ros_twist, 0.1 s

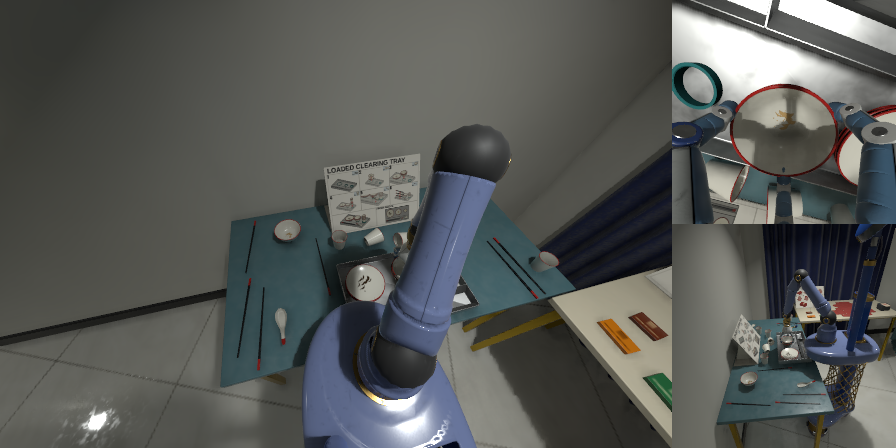R 333 -210 854, -1 -6 -100, 20 98 -6, 103, tips 0 -62 147, 51 29 147, -50 28 147. Base. Camera 13 134 1601, 61 -14 -78, -23 -97 0

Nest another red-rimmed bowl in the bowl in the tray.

twist: {linear: {x: 0.000, y: 0.000, z: 0.000}, angular: {x: 0.00, y: 0.00, z: 0.00}}
gripper: {position: 0.102}
thumb: {thumb_x: 0.000, thumb_y: -0.030, thumb_z: 0.000}
index: {index_x: 0.040, index_y: 0.020, index_z: 0.000}
middle: {middle_x: -0.042, middle_y: 0.020, middle_z: 0.000}
cmd_vel: {linear: {x: 0.000, y: 0.000}, angular: {z: 0.00}}
